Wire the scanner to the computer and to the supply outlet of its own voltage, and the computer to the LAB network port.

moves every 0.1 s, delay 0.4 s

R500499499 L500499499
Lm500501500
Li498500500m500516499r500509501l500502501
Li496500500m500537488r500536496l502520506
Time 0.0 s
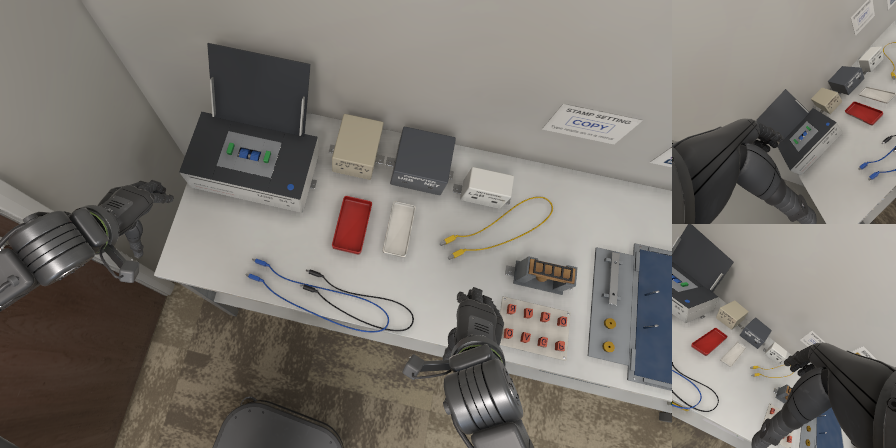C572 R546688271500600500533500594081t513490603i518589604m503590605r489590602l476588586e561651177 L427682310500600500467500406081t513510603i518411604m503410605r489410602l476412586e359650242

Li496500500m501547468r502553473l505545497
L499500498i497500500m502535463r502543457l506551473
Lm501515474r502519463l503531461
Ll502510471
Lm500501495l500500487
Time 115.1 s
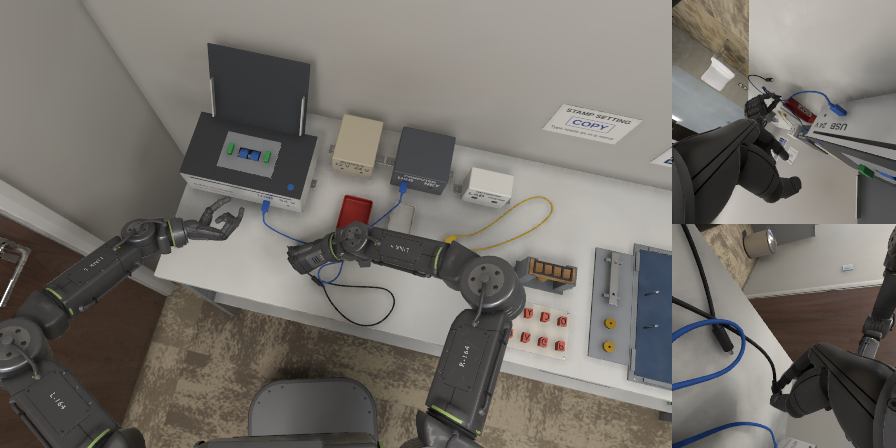C572 R476774322453575547426496433002t512530605i514549606m506538553r492536548l482535543e566700287 L444749342559498581426459553014t513479604i513442606m505464562r492466555l482467550e369705260

R490501511501526500500t502513496i501488496
R490502512500526500500t502515495i502486495m500500499r500500499
R491504514500526500500t502516494i503485494
R491506515500526500500t502517493i503483493
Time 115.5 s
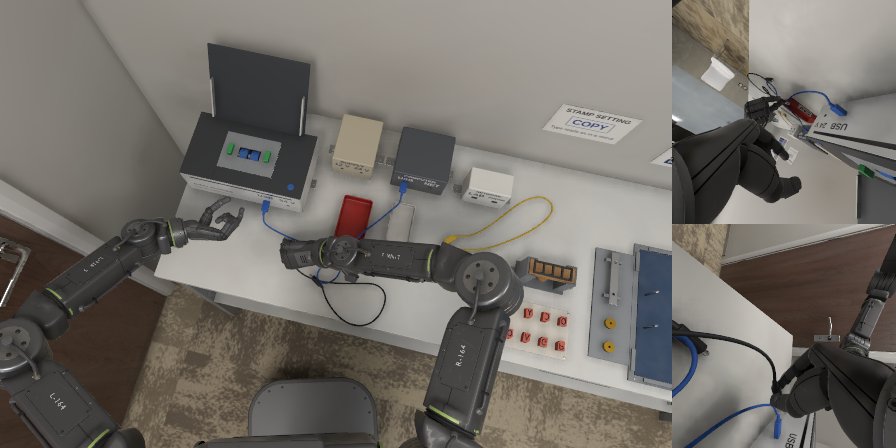C572 R473773326470575559409496460002t512530605i514549606m506538553r492536548l482535543e563697288 L444749342559498581426459553014t513479604i513442606m505464562r492466555l482467550e369705260

R492508519501525500500t503518493i503482493
R493510522501523500500
R497512525501515500500
R500512525
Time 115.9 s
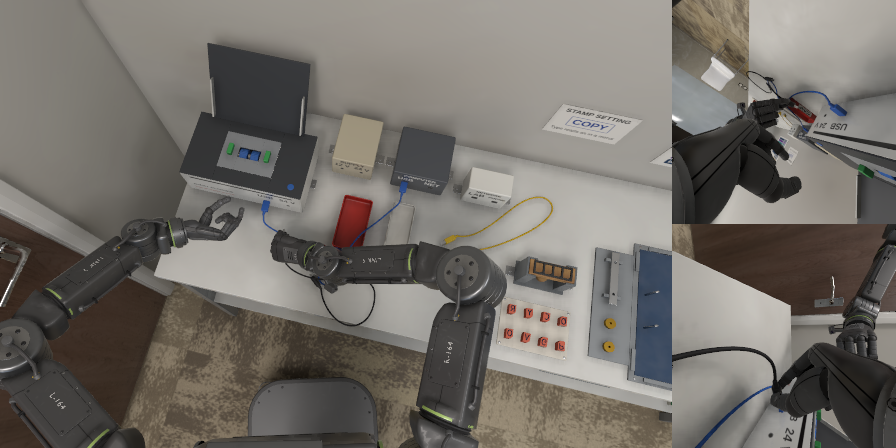C572 R470774330491575566401496490001t512530604i514549606m506538553r492536547l482535543e555696291 L443749342559498581426459553014t513479604i513442606m505464562r492466555l482467550e369705260

R502509518
Rt507517493i498482492
Rt508511496i497487495
Rt508507498i497491497
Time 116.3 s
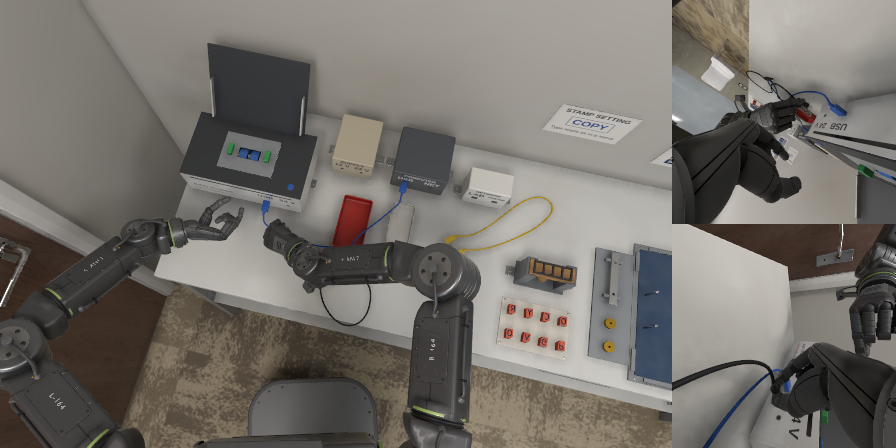C572 R468778338509575566402497517000t511531604i518548606m506538552r492536547l482535543e546700293 L443749342559498581426459553014t513479604i513442606m505464562r492466555l482467550e369705260

Ri499491497
R501499499500501500500t503509497i500492497m500500501
Rt500509497
hold
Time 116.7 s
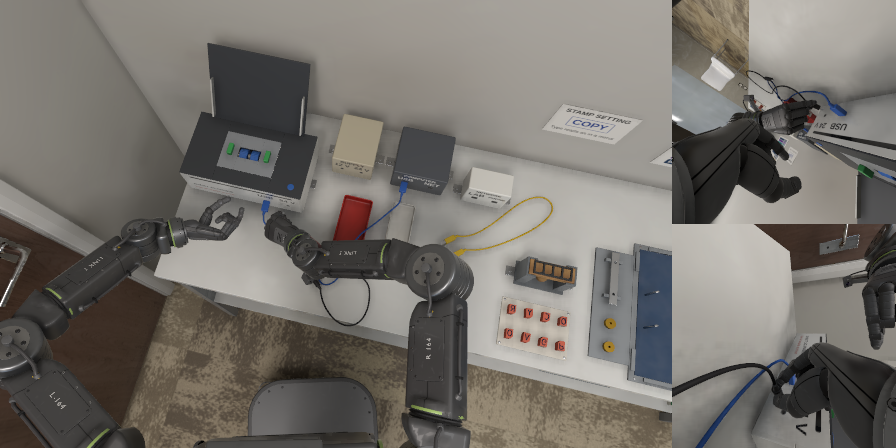C572 R468780343510575566402496519001t511530604i515549606m506538552r492536547l482535543e544702293 L443749342559498581426459553014t513479604i513442606m505464562r492466555l482467550e369705260

hold
hold
hold
Rt499508497r500500501
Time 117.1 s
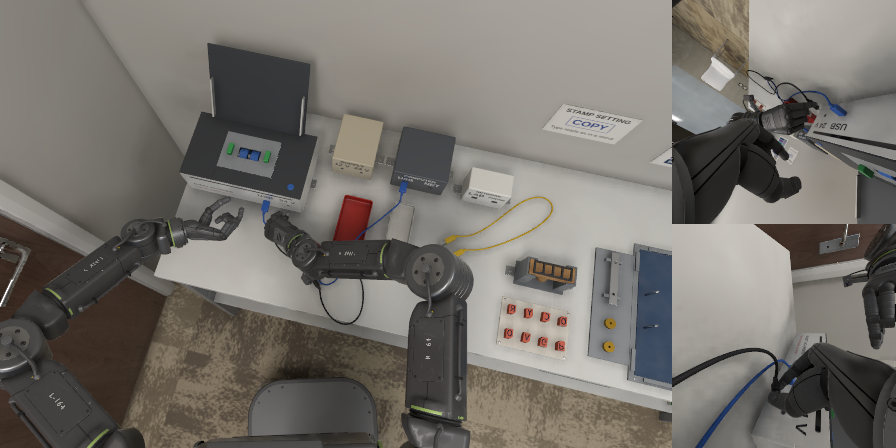C572 R468780343510575566402496520001t516530604i513549606m506538553r492536547l482535543e544702293 L443749342559498581426459553014t513479604i513442606m505464562r492466555l482467550e369705260

R502499500501497500500
R503498502504492499500
R504497505505490499500
R504497507
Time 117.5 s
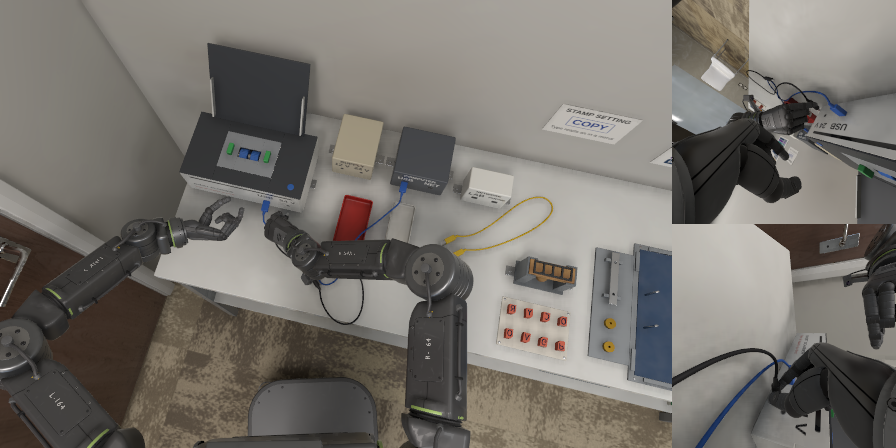C572 R468780343511575566402496520001t515530604i513550606m506538553r492536547l482535543e544702293 L443749342559498581426459553014t513479604i513442606m505464562r492466555l482467550e369705260

R504498507502496500500
R502499506
R502499505
R502499505t499509497
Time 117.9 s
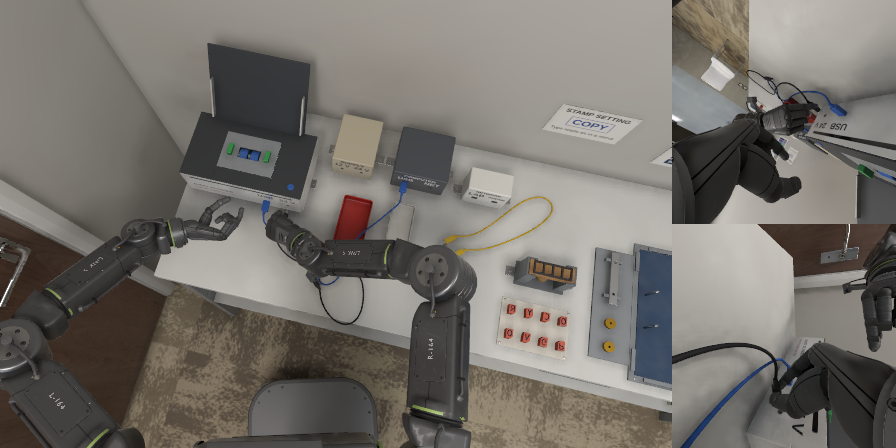C572 R469780344506572569401497511001t514530604i513550606m506538553r492536548l482535543e546703293 L443749342559498581426459553014t513479604i513442606m505464562r492466555l482467550e369705260

R502499504
hold
Rt499510497i502489497
Rt499512496i502487495r500500499
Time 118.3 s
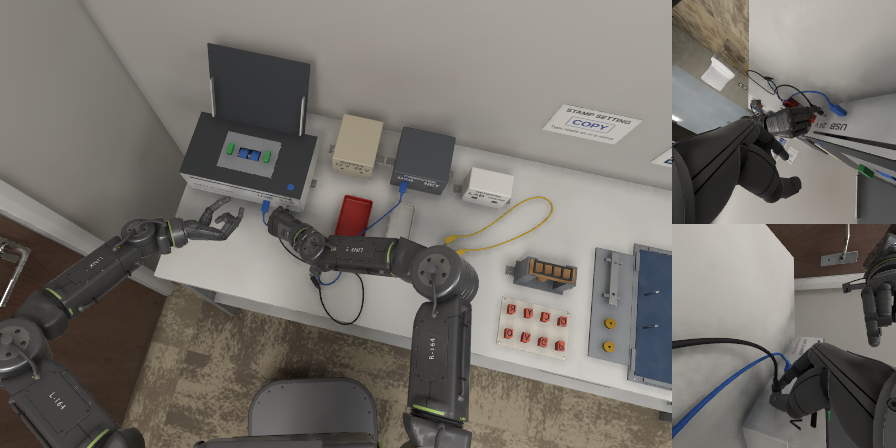C572 R469779347504571570400497509001t514530604i513550606m506538553r492536548l482535543e547703292 L443749342559498581426459553014t513479604i513442606m505464562r492466555l482467550e369705260

Rt499513495i503485494
Rt499515495i503484494m500500499
R502500501t500522490i504477489
R503500502t501525488i504474487
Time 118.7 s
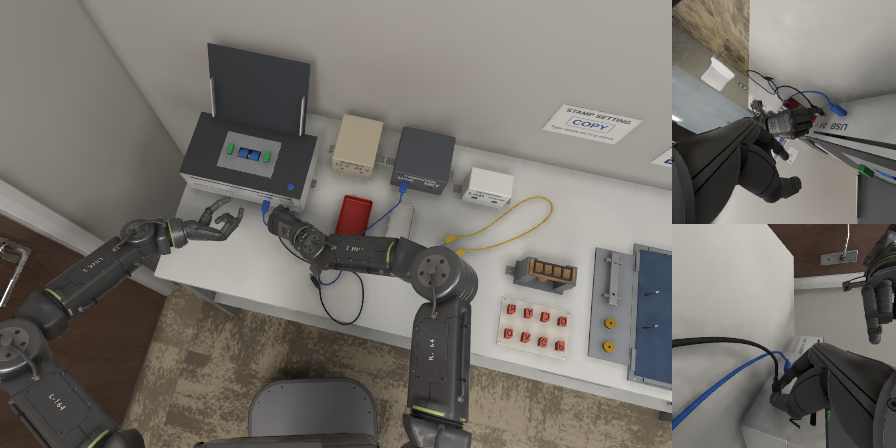C572 R469779347504571570400497509001t514530604i513549606m506538553r492536548l482535543e547703292 L443749342559498581426459553014t513479604i513442606m505464562r492466555l482467550e369705260

R503500503
R503500504
R504500505
hold
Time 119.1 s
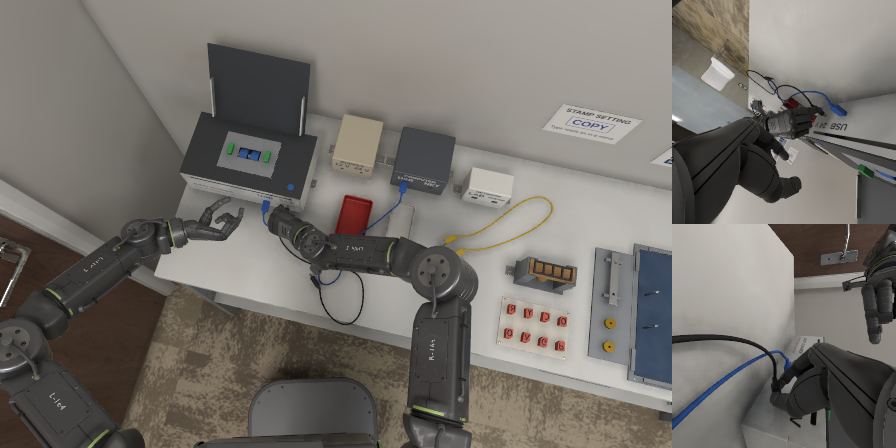C572 R469779347504571570400497509000t514531604i514549606m506538553r492536547l482535543e547703292 L443749342559498581426459553014t513479604i513442606m505464562r492466555l482467550e369705260

hold
hold
R503500503502500506500
R503501503503500513500t499523489i505473486
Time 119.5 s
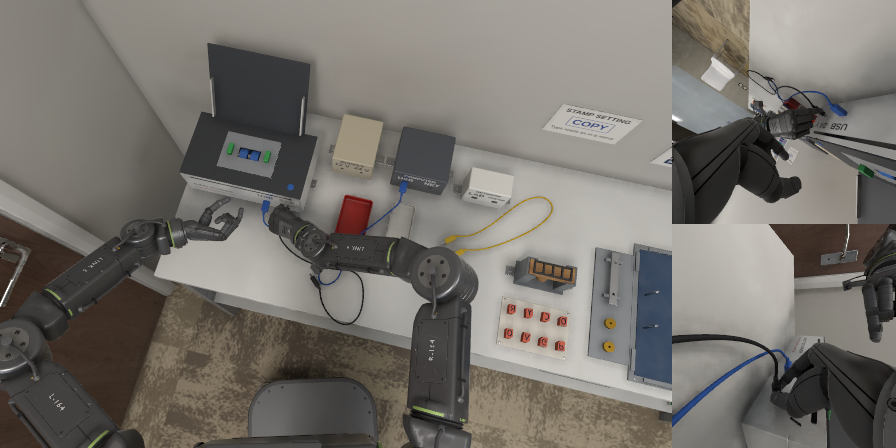C572 R470779348504571570400497509000t514532604i513549606m506538552r492536547l482535543e547704292 L443749342559498581426459553014t513479604i513442606m505464562r492466555l482467550e369705260

R505501502504501518500
R506500502505501519500
R505500502505501519500
R504500503505500517500
